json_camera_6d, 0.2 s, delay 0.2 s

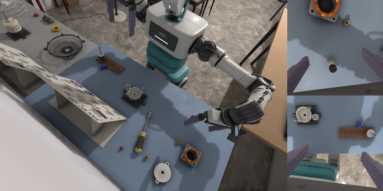R -104 -326 675, -8 52 85, -71 -63 32, 128. L 267 148 697, -30 38 88, -94 -24 -22, 128. Base. Camera 1715, 8 -52 -85
{"right": {"position": [-0.104, -0.326, 0.675], "rotation": [-0.700, 0.581, -0.415, -0.710, -0.629, 0.317], "gripper": 0.128}, "left": {"position": [0.267, 0.148, 0.697], "rotation": [-0.132, 0.894, -0.428, -0.944, -0.245, -0.220], "gripper": 0.128}, "base": [0.000, 0.000, 0.000]}

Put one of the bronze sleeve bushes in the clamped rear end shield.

{"right": {"position": [-0.104, -0.326, 0.675], "rotation": [-0.700, 0.581, -0.415, -0.710, -0.629, 0.318], "gripper": 0.128}, "left": {"position": [0.214, 0.158, 0.713], "rotation": [-0.228, 0.871, -0.435, -0.949, -0.299, -0.102], "gripper": 0.128}, "base": [0.000, 0.000, 0.000]}
